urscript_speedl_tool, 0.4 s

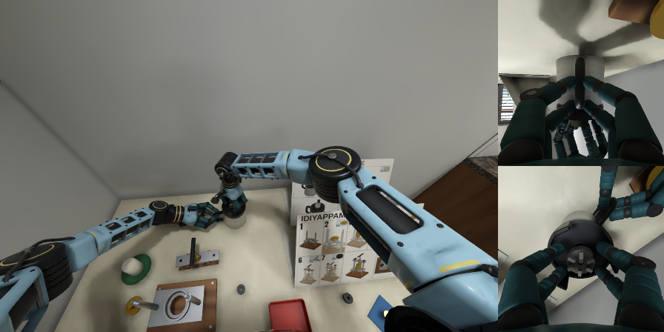R -65 599 369, 0 100 0, -78 0 63, 38, tips 18 -27 131, 19 27 131, -19 28 131, -19 -27 131. L -149 666 348, 84 50 22, -26 0 97, 5, tips 19 9 130, 19 -12 131, -19 -13 130, -19 10 131. Base. Head -6 46. Camera 734, 0 72 70, 100 0 0

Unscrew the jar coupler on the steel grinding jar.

speedl(in_tool([0.000, 0.001, -0.016, 0.01, 0.00, 0.48]), a=5) # right
rq_move(169) # right
set_thumb([0.000, 0.000, 0.000]) # right
set_index([0.000, 0.000, 0.000]) # right
set_middle([0.000, 0.000, 0.000]) # right
set_ring([0.000, 0.000, 0.000]) # right
speedl(in_tool([0.000, 0.000, 0.000, 0.00, 0.00, 0.00]), a=5) # left
rq_move(255) # left
set_thumb([0.000, 0.000, 0.000]) # left
set_index([0.000, 0.000, 0.000]) # left
set_middle([0.000, 0.000, 0.000]) # left
set_ring([0.000, 0.000, 0.000]) # left
set_base([0.000, 0.000, 0.000])
set_head([0.00, 0.00])
